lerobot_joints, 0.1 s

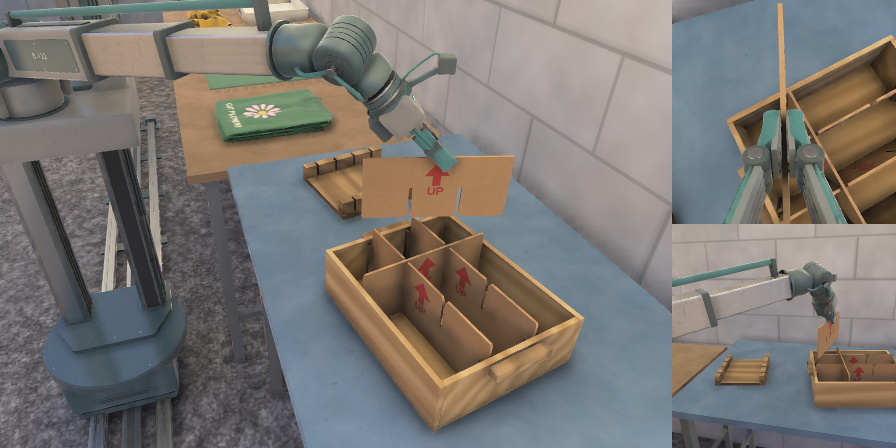R joints -42 98 182 189 24 -62 -36, 699 705 1105, 19 66 -73, 96 -27 0, 3. Torso joints 665. Camera 1331 333 1484, -78 24 -57, 30 95 0
{"j1.pos": -42.5, "j2.pos": 98.1, "j3.pos": 181.6, "j4.pos": 188.8, "j5.pos": 24.0, "j6.pos": -61.8, "j7.pos": -36.2, "grip.pos": 3, "t1.pos": 665.4}

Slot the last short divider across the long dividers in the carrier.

{"j1.pos": -37.7, "j2.pos": 97.5, "j3.pos": 215.9, "j4.pos": 223.0, "j5.pos": 33.1, "j6.pos": -69.3, "j7.pos": -52.6, "grip.pos": 0, "t1.pos": 665.4}
